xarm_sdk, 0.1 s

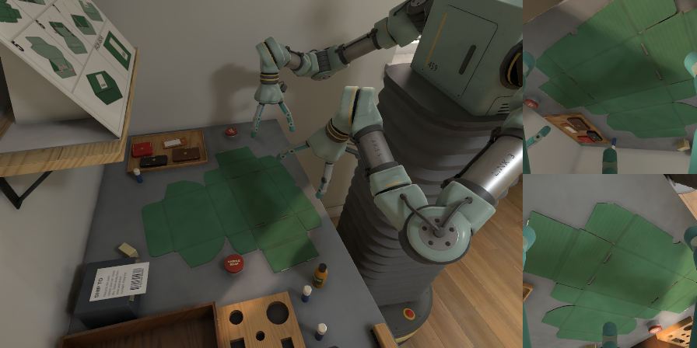R 490 -221 145, 2 21 -98, -28 94 19, 142, tips 0 -82 147, 71 41 147, -71 41 147. L 424 44 183, 24 -29 -93, -17 93 -34, 142, tips 0 82 147, 71 -41 147, -71 -41 147. Base. Camera 646 611 696, -12 -73 -67, -99 14 2
right.set_servo_cartesian([489.9, -220.9, 145.4, 168.8, 4.4, -164.4])
right.set_gripper_position(850)
right.move_thumb(0.0, -81.9, 146.7)
right.move_index(70.7, 40.8, 146.7)
right.move_middle(-70.8, 40.8, 146.7)
left.set_servo_cartesian([424.1, 44.1, 182.9, -160.1, 9.7, -165.9])
left.set_gripper_position(850)
left.move_thumb(0.0, 82.0, 146.6)
left.move_index(71.1, -41.0, 146.5)
left.move_middle(-71.1, -41.0, 146.5)
base.move(0.0, 0.0, 0.0)

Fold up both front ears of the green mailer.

right.move_thumb(0.0, -81.8, 146.7)
right.move_index(70.7, 40.8, 146.8)
right.move_middle(-70.7, 40.8, 146.8)
left.set_servo_cartesian([411.2, 74.8, 161.5, -165.5, 6.7, -165.0])
base.move(0.0, 0.1, 0.0)
